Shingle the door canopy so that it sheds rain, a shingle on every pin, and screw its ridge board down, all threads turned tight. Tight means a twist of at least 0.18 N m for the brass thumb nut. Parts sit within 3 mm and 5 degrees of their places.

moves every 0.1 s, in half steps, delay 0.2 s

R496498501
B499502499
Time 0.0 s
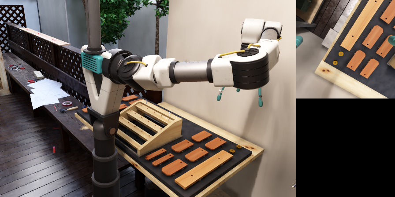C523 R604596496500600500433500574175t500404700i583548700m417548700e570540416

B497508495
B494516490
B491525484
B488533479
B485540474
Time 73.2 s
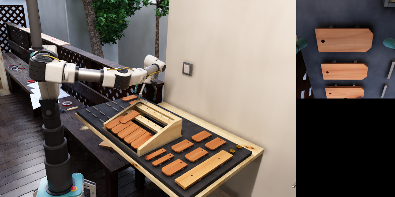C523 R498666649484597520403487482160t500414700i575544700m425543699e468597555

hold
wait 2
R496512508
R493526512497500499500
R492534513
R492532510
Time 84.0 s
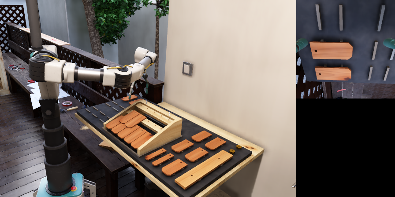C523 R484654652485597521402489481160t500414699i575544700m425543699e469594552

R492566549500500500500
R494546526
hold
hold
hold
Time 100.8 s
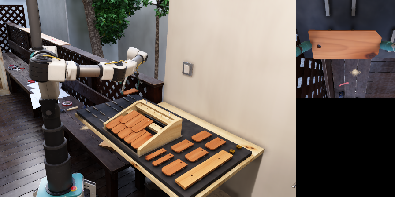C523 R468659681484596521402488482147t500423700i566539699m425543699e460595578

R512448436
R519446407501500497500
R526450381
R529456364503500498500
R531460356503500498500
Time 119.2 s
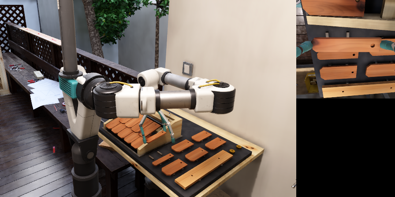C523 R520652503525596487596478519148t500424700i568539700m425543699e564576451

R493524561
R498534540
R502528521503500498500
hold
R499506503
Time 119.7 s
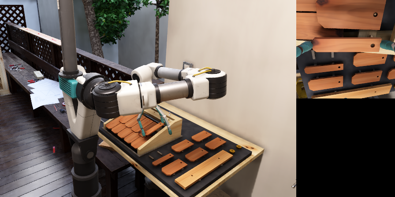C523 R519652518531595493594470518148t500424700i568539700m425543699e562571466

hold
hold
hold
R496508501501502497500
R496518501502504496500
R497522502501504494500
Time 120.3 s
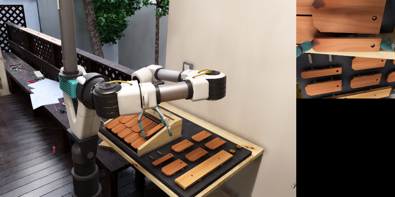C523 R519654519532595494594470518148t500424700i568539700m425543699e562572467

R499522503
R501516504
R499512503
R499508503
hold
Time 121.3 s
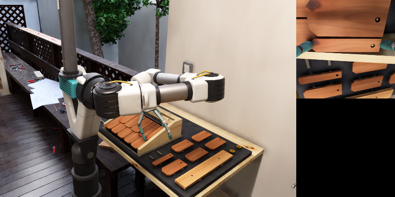C523 R520659520534594494593467516148t500424700i568539700m425543699e562575469

Rt500488498i504502499
Rt500490498i499500500
Rt500495498i497499500
R496498501t500505500i497498500
Rt500510501
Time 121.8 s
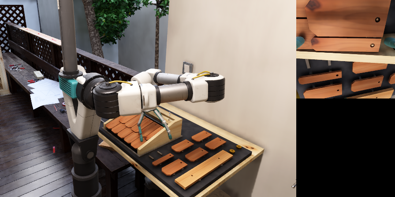C523 R520659520534594494593468516166t500406698i576544700m425543699e562575469

Rt500507502
Rt500504501
Rt500503502
Rt500504501
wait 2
R495480496t500496499i501501500
R493462486500500500500
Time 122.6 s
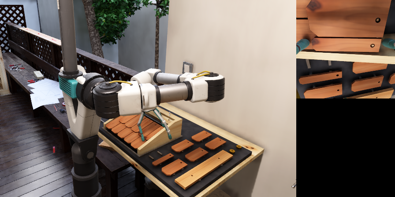C523 R520659520534594494593468516157t500417700i574542700m425543699e562575469

R498454461498500504500
R507462432493500507500t500499500
R522484408489500512500
R533508391485500517500t500501500
R539530387483500518500
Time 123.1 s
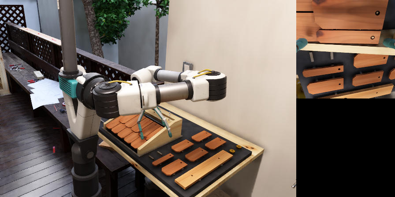C523 R520653514532595493594470516160t500413699i575543700m425543699e563572460

R540544388483502518500e503528344
R536554400485502517500
R530558419487502513500
R522558444
R516552463494500506500
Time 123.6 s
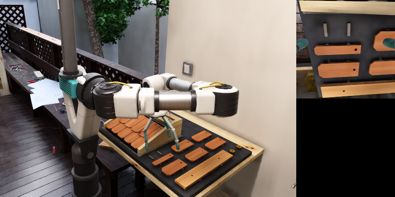C523 R526659495521596484597481518160t500414699i575543700m425543699e564576437

R509536482
hold
hold
hold
hold
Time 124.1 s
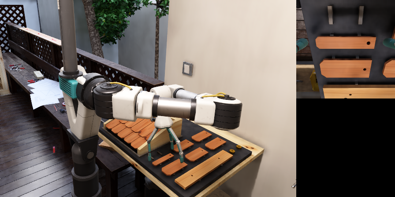C523 R529668486517597481597487519160t500414699i575543700m425543699e563581427

R499514498499500498500
R501528494
R503534493
R503532493
R501520494
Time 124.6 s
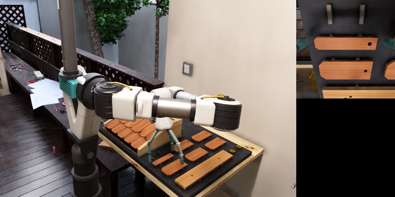C523 R530671486517597480597487519160t500414699i575543700m425543699e563582427

hold
hold
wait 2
Rt500510500i492496500
hold
Ri493496500
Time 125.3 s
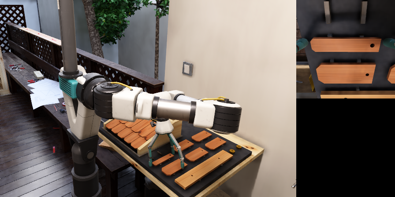C523 R530674485517596480597487519160t500414699i575543700m425543699e563584426

Ri497498500
Rt500503501i495496500
Rt500504501i494495500
Rt500506502i493493500
Rt500507501i493492500
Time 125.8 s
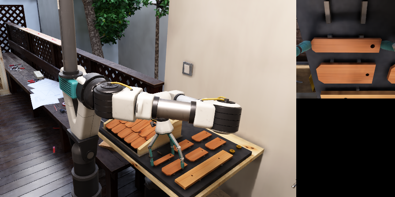C523 R530674485517596480597487519148t500422699i567540699m425543699e563584426

Rt500508501i493491501
Rt500509501i494490502
hold
hold
R496476501
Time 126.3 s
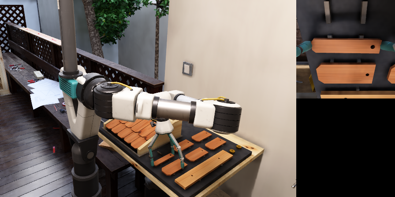C523 R530674485517596480597487519147t500424700i567539698m425543699e563584426

R493450504
R487418513502500499500
R481402522e502452513
R481420522501500497500
R487448516
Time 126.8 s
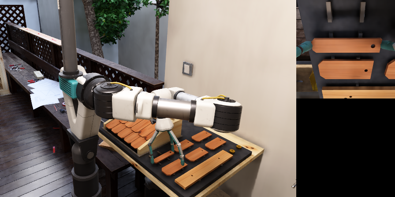C523 R530669486517597480597487519147t500424700i568539699m425543699e563582426

hold
hold
hold
hold
R493478507
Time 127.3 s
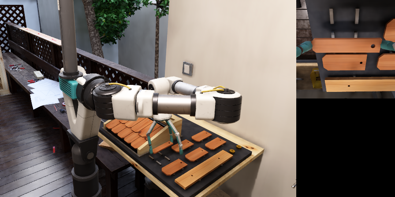C523 R528659488518596481597485519147t500424700i568539699m425543699e563576430

R485460517502500499500
R469444540503500498500
R453442566
R435450590502500496500
R423462608504500495500
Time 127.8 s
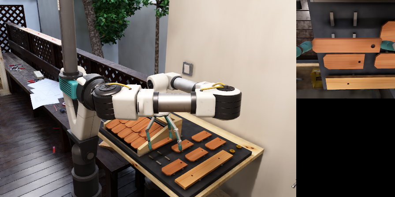C523 R526654491519597482597485518147t500424700i568539699m425543699e563574432

R417474617e483478668
R414484619506500494500e476480664
R412492620506498494500
R412498620507498493500
R412500620507498493500
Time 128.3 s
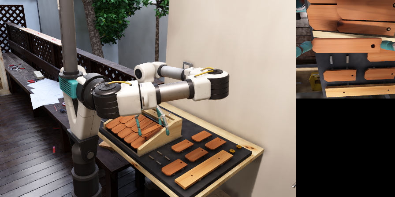C523 R513648512522596483597481518147t500424700i568539699m425543699e563569462

R412502620508500494500
R412502620508500494500
R412504620507500496500
R413504622507498496500
R413506622507498496500
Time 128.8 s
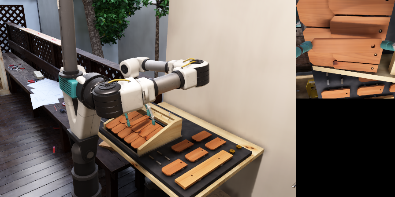C523 R498648535526596487596476518147t500424700i568539699m425543699e552568492

R415506620507498496500
R417508619506498494500
R424512612506498494500
R432516599
R449524578505500497500
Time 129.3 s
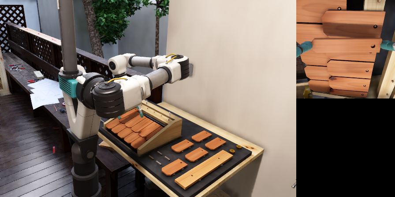C523 R483650559529595490595473518147t500424700i568539699m425543699e536569514

R468528556
R484524533
hold
hold
hold
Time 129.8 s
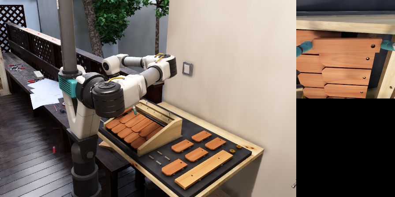C523 R475654572531595491594470517147t500424700i568539699m425543699e523572525

R497498499
hold
R497500499
R500508500502502499500
R500516500
R501522502
R501522502500502500500
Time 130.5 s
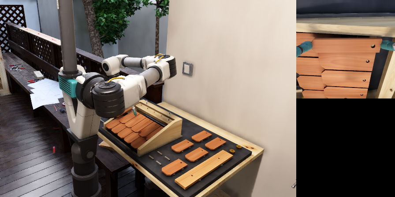C523 R475655573531595492594470517147t500424700i568539699m425543699e523572525

R501518502
R501512502
R500508500
hold
hold
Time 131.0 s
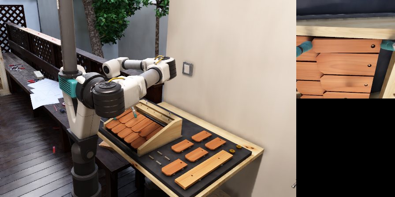C523 R476659573531595492594470516147t500424700i568539699m425543699e523574526

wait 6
Rt500490500i508505500
hold
Rt500489500i509505500
Rt500495499i503502500
Rt500500499i499499500
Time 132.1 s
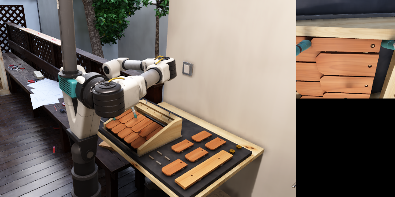C523 R476659573531595492594470516157t500417700i573542699m425543699e523575526

Rt500502500i497497500
Ri497497500
Ri499500500
Rt500501500
Ri501501500
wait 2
R496478491t500498500i501501500
R500458478
R515446451
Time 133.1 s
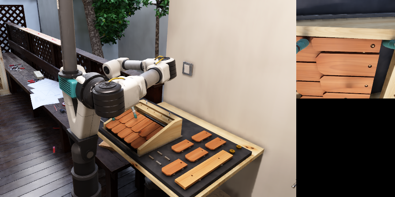C523 R476659573531595492594470516158t500415700i574542699m425543699e523575526

R536448425498500501500
R557458399497500502500
R571470384496500505500
R580480376496500505500
R583486373496500505500
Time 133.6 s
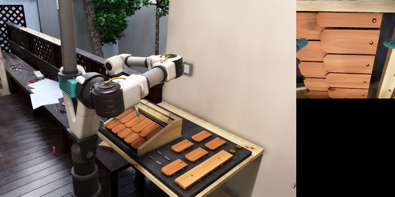C523 R481651562530595492594471516160t500413700i575543699m425543699e530570520

R583490373493500504500
R583494373493502504500
R585496375492502506500
R585498375492502506500
R585498375492500506500e569498342
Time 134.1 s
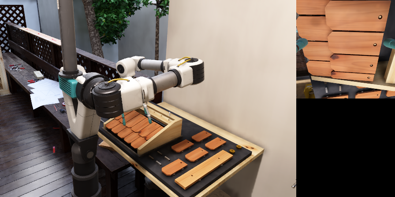C523 R497649538527596490595475517160t500413700i575543699m425543699e549568498

R583498376493500504500
R583498376494500506500
R583498376494500506500
R585500375494500506500
R585502375493500504500
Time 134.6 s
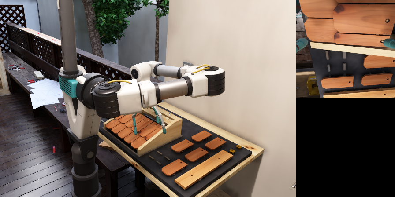C523 R513649514523596486596480517160t500413700i575543699m425543699e561569469

R583508376493500504500
R582518379493500504500
R580534383493500504500e465526306
R575548389
R563566404495500503500
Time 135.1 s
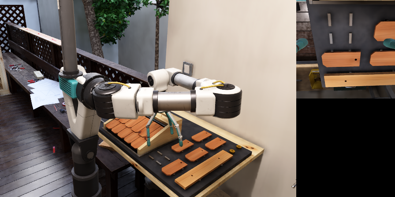C523 R529651490519597483597484518160t500413700i575543699m425543699e563572431

R549576426
R533578449
R520570469
R509548484
hold
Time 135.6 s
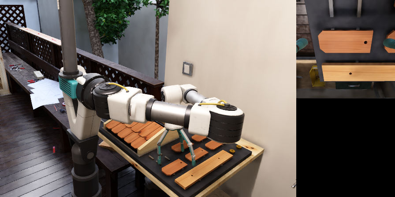C523 R540664474516597481597487518160t500413700i575543699m425543699e556578406

hold
R498502501500500500500
hold
hold
R499512498
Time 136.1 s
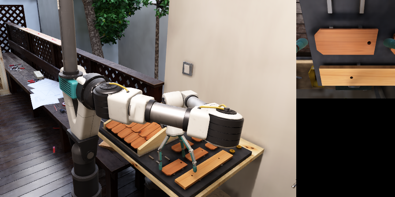C523 R541669472517597481597487519160t500413700i575543699m425543699e555581404

R502524496
R503532493497500499500
R503530493
R502520496
R499510498
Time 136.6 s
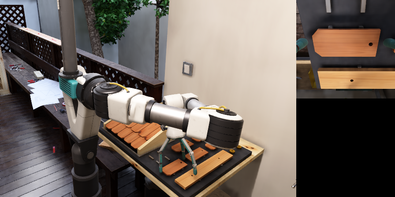C523 R542672471516597480597487519160t500413700i575543699m425543699e555582403

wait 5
R497496502
hold
hold
Rt500509500i491495500
hold
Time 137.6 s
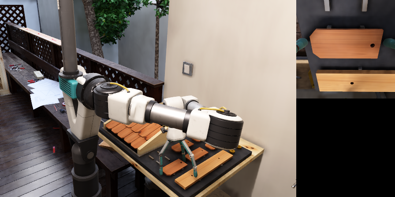C523 R542674471516597480597487519160t500413700i575543699m425543699e555583404

Rt500509500
hold
Rt500505500i498497501
Rt500506500i497495501
R496498501t500506500i495493502
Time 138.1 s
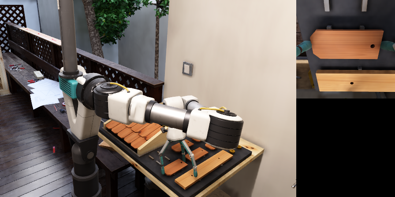C523 R542674471516597480597487519148t500423700i567540699m425543699e555583404

Ri493491502
Rt500504501i491489502
Ri490488502
hold
hold
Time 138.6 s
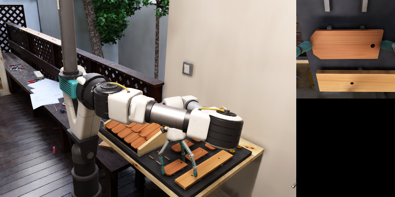C523 R542674471516597480597487519148t500423699i567539700m425543699e555583404

R496474505502500499500
R493450512
R488424532504500495500
R483414550506502494500e516464538
R485432549506502494500e516468538
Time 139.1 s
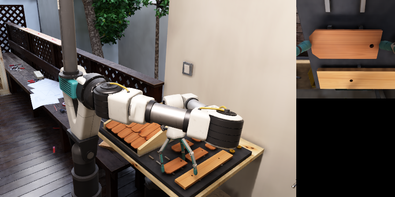C523 R542671472517597480597487519147t500422699i566538700m425543699e555582404

R489456534e509480520
R493480514501500497500
hold
hold
hold
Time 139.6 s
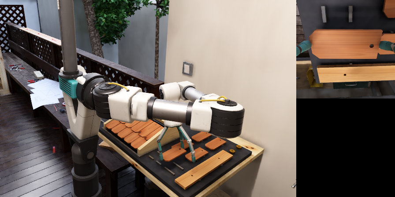C523 R540661479520596483597483518147t500422699i566538700m425543699e558577410

R494484516502500499500
R489470534503500498500
R482458563506500494500
R476452589506500491500
R470452609509500489500
